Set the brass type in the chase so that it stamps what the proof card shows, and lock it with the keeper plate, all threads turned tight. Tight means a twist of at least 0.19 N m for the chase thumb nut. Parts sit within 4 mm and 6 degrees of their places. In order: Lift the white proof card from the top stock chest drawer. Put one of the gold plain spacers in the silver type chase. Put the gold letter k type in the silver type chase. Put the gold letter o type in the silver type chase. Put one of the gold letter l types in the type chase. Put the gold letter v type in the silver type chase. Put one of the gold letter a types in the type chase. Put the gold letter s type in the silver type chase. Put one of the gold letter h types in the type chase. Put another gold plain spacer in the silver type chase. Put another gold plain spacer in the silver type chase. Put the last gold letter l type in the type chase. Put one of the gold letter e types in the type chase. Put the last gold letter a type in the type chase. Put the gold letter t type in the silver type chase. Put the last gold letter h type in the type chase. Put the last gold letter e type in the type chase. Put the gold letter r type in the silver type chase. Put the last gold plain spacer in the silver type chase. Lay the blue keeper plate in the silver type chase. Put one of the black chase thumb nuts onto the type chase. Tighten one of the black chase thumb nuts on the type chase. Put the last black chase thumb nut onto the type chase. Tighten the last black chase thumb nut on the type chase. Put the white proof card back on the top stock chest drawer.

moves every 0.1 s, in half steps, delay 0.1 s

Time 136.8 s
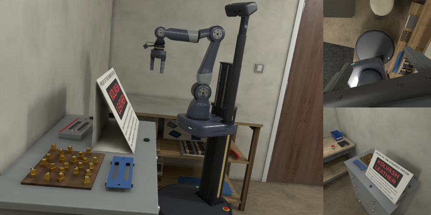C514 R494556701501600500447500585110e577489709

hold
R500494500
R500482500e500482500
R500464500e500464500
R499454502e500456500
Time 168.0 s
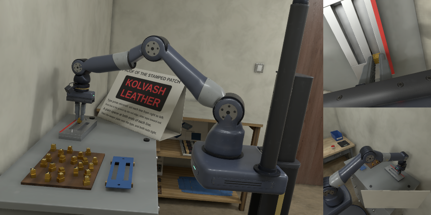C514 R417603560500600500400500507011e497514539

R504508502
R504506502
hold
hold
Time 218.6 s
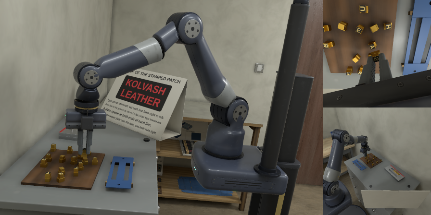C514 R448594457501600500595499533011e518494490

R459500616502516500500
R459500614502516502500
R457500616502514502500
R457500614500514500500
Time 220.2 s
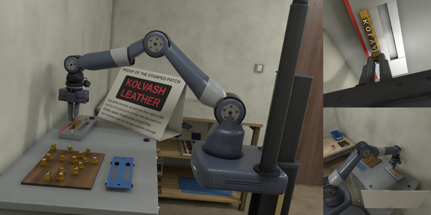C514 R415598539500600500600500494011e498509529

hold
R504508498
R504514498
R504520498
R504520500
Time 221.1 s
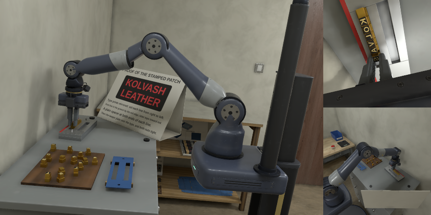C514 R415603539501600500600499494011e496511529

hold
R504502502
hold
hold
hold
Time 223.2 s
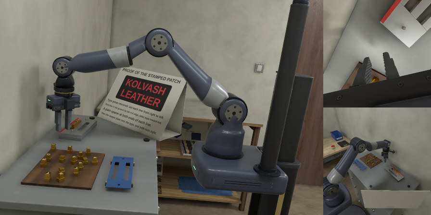C514 R416596503500600501554499584027e499507512

R506516418498430500500
R505522444498450500500
R505518470500474502500
R504508490500490502500
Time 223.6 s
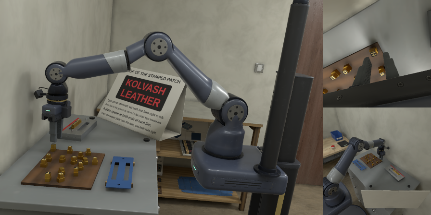C514 R417600487500600500512500599027e498510504

R504502500
hold
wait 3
R504500504
hold
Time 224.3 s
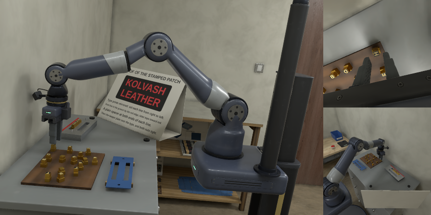C514 R417601486500600500509500600027e498511503

hold
hold
R502512502500500500491
R500522502
R502524500
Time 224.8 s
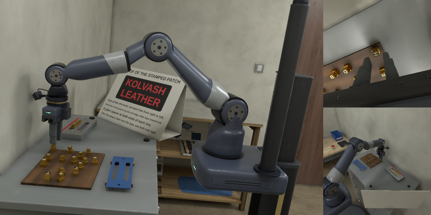C514 R417601486500600500509500600022e497511503

R504520500
R504514502
R504508502498500500491
hold
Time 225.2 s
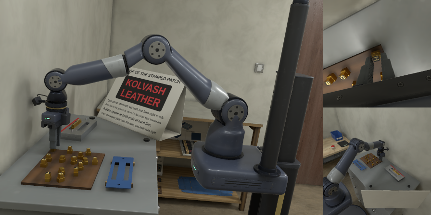C514 R416606486500600500509500600018e496513503

R504502502500500500496
hold
R504500502500500500496
R504492502500500500504
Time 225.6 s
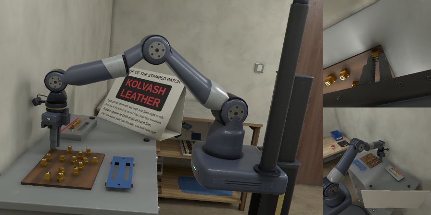C514 R416606486500600500509500600011e496513503

R504480502
R504468502
R504462504500502500500
R503462516500512500500
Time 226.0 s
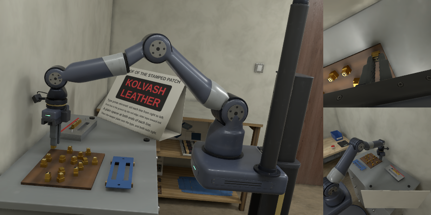C514 R416602486500600500509500600011e497512503

R502470534500528500500
R503478560500552500500
R502484584498572500500
R502492596498582500500
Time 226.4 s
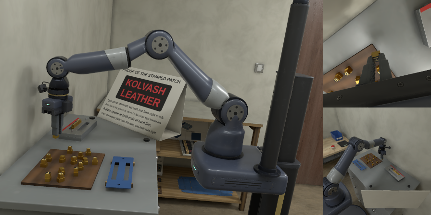C514 R416595493500600500532499595011e499508507

R501498602500588500500
R501500604500590500500
R503502602500588500500
R502506598500586500500
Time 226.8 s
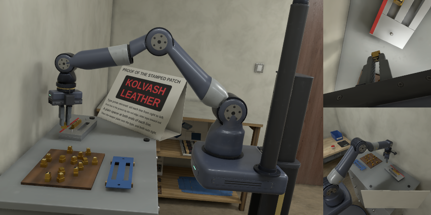C514 R416594515500600500583500556011e499506517

R502510590500580500500
R501516566502560500500
R502518542502538500500
R505514520500518500500
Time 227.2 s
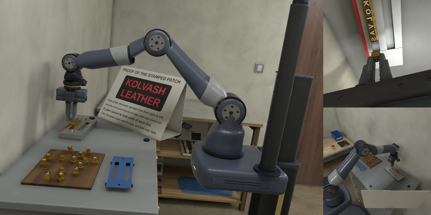C514 R415596534500600500600500502011e498508526

hold
hold
hold
hold
hold
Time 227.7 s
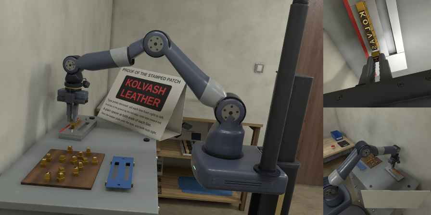C514 R415598536500600500600500494011e498509527

R504500498
hold
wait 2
R504508502
R504516502
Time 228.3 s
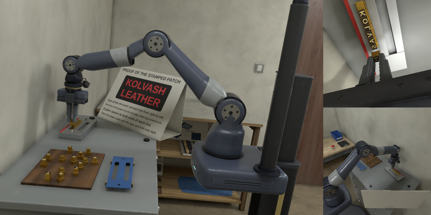C514 R415598536500600500600500494011e498509527

R502522502
R502520500
R504518500
R504516502
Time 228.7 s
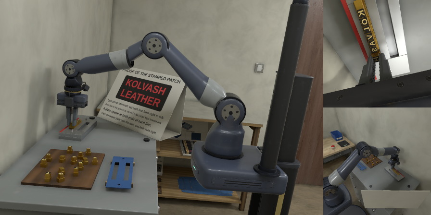C514 R415602536500600500600500494011e496510527

R504514504
R504510504
hold
R504502502
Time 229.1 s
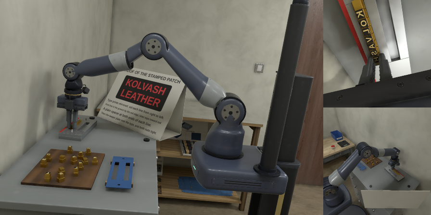C514 R415604536500600500600500494011e496511528

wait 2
R504502502500500500510
R504502502500500502507
hold
R504500500500500500500
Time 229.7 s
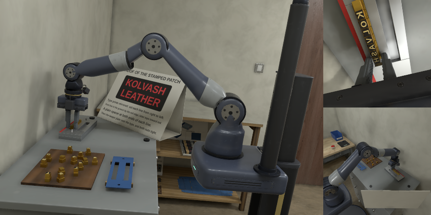C514 R415605537500600500600500494018e496511528

R504494500
R504480500
R506472490500496500503
R509472474500486500500
